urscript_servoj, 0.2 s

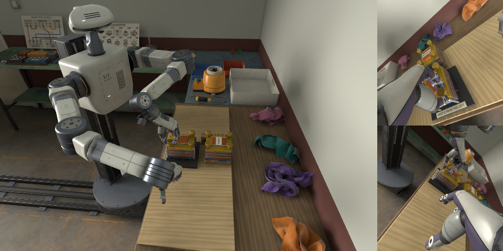R joints 92 34 -94 39 129 -100 -106, 628 -298 143, 0 1 -100, -41 91 1, 96, tips 15 -10 123, 24 103 125, 6 105 125, -10 40 66, -21 39 60. L joints 98 -2 -99 95 67 -102 124, 495 -83 132, 0 0 -100, -87 -49 0, 17, tips 16 -30 124, 23 -62 126, 6 -63 125, -10 -40 61, -21 -40 55. Torso joints 614. Base. Camera 963 -698 807, -41 68 -61, 86 50 -2
servoj([1.5975, 0.5907, -1.6380, 0.6827, 2.2494, -1.7528, -1.8454]) # right
rq_move(0) # right
set_thumb([0.015, -0.010, 0.123]) # right
set_index([0.024, 0.103, 0.125]) # right
set_middle([0.006, 0.105, 0.125]) # right
set_ring([-0.010, 0.040, 0.066]) # right
set_little([-0.021, 0.039, 0.060]) # right
servoj([1.7135, -0.0320, -1.7284, 1.6522, 1.1758, -1.7721, 2.1647]) # left
rq_move(210) # left
set_thumb([0.016, -0.030, 0.124]) # left
set_index([0.023, -0.062, 0.126]) # left
set_middle([0.006, -0.063, 0.125]) # left
set_ring([-0.010, -0.040, 0.061]) # left
set_little([-0.021, -0.040, 0.055]) # left
set_torso([0.614])
set_base([0.000, 0.000, 0.0000])

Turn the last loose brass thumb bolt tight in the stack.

servoj([1.5973, 0.5883, -1.6384, 0.6789, 2.2490, -1.7541, -1.8463]) # right
set_index([0.024, 0.104, 0.125]) # right
set_middle([0.006, 0.104, 0.125]) # right
servoj([1.7271, 0.0862, -1.7399, 1.7940, 1.0692, -1.5598, 1.8620]) # left
rq_move(250) # left
set_thumb([0.017, -0.051, 0.116]) # left
set_index([0.021, -0.049, 0.122]) # left
set_middle([0.005, -0.053, 0.121]) # left
set_ring([-0.010, -0.040, 0.060]) # left
set_little([-0.021, -0.039, 0.053]) # left
set_base([0.000, 0.000, -0.0002])
